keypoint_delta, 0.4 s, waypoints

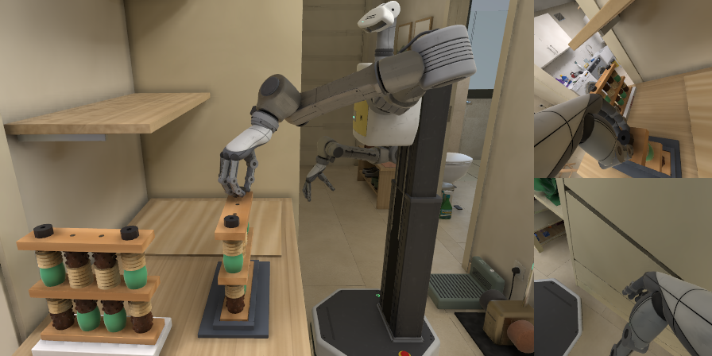R 250 608 1603, 38 93 0, -93 38 0, 104, tips 9 -10 133, 25 112 135, 7 113 135, -11 113 131. L -66 283 788, 1 100 0, 78 -1 62, 21, tips 16 -33 134, 25 -70 135, 6 -71 135, -11 -65 131. Base. Camera 1400, 0 31 95, 100 1 0

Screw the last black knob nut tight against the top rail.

R500500500i500500500m500500500r500500500 L502499499492501473504501526t502482494i498514496m500506498r500501500 B500500500
